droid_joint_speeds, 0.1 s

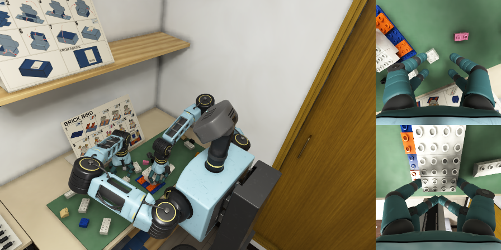R joints 102 28 -114 123 -90 70 3, 337 -60 60, -1 -1 -100, -1 -100 1, 56, tips 18 -34 130, 19 38 131, -19 5 124, -19 -6 124. L joints 103 22 -112 91 102 -73 -55, 478 59 89, 0 0 -100, 51 86 0, 41, tips 18 28 131, 19 -28 131, -19 -28 131, -19 28 131. Torso joints 658. Base. Camera -180 582 1027, 43 -68 -59, -78 -61 14

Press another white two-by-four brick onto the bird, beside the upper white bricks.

[0.00, 0.00, 0.00, 0.01, -0.01, 0.00, 0.01, 0.62, 0.000, 0.000, 0.000, 0.000, 0.000, 0.000, 0.000, 0.000, 0.000, 0.000, 0.000, 0.000, 0.00, 0.00, 0.00, 0.01, 0.00, 0.00, 0.01, 0.64, 0.000, 0.000, 0.000, 0.000, 0.000, 0.000, 0.000, 0.000, 0.000, 0.000, 0.000, 0.000, 0.002, 0.000, 0.000, 0.00]
